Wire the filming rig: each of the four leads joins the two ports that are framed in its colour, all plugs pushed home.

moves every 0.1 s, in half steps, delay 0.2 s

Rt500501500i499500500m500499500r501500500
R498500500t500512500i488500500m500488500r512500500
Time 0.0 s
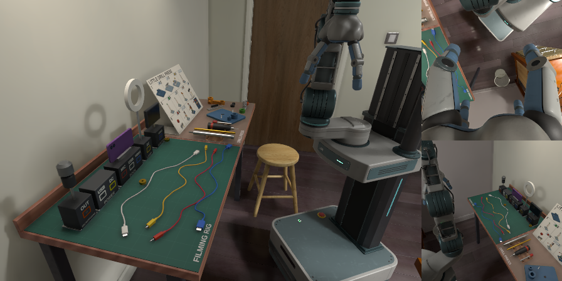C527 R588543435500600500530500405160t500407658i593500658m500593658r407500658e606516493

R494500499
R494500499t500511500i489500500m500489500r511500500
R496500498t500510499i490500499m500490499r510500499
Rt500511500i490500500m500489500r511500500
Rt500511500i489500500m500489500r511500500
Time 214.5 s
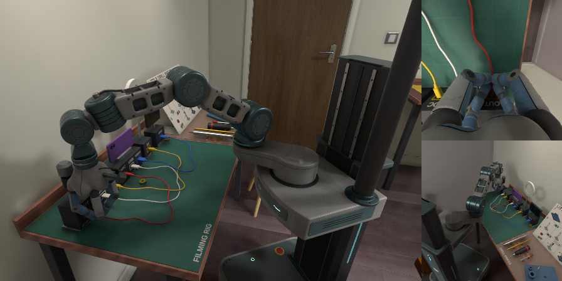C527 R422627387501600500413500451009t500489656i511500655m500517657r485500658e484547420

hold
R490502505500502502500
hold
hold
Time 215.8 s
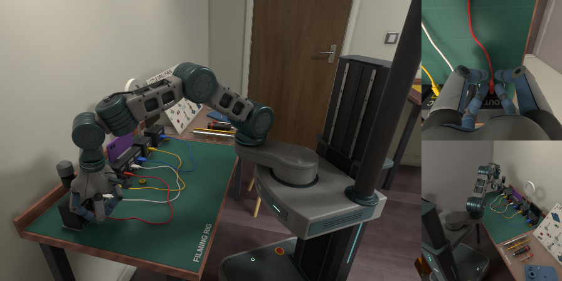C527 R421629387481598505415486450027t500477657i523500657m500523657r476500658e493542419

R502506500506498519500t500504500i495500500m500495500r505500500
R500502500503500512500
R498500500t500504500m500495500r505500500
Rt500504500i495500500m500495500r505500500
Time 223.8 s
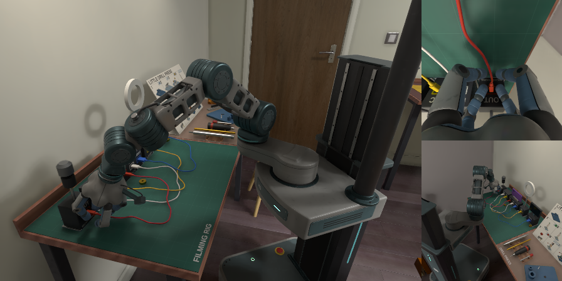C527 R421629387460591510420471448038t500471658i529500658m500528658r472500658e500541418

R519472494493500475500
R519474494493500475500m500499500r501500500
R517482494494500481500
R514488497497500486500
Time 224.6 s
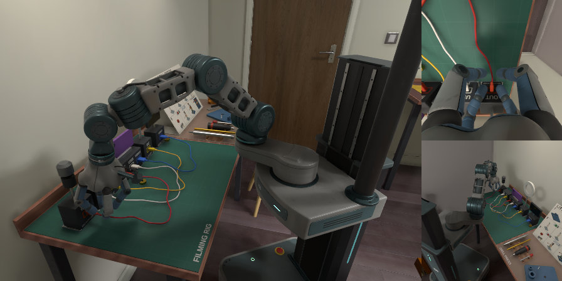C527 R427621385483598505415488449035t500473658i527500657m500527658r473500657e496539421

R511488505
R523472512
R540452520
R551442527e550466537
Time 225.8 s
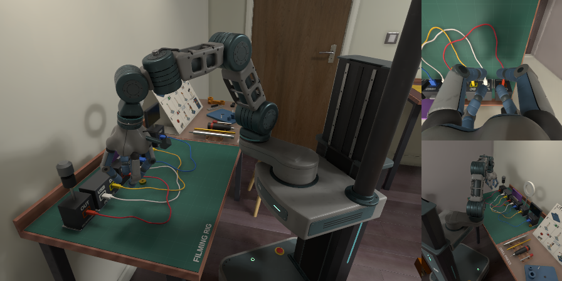C527 R445602394483598504415487449035t500473658i527500657m500527658r473500657e513526432

hold
hold
hold
hold
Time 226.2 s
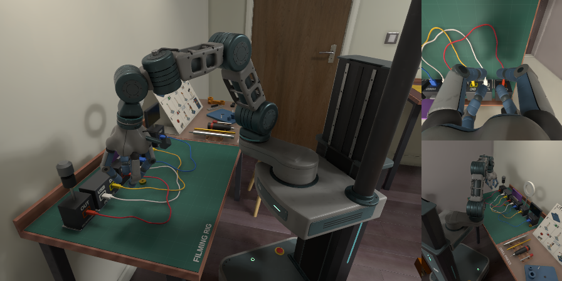C527 R445602394483598505415488449035t500473658i527500657m500527658r473500657e513526432

hold
hold
hold
hold
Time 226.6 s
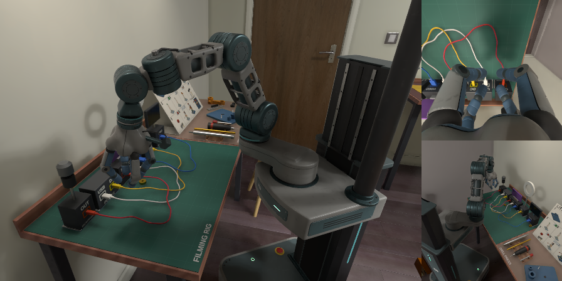C527 R445602394483598505415488449035t500473658i527500657m500527658r473500657e513526432

done
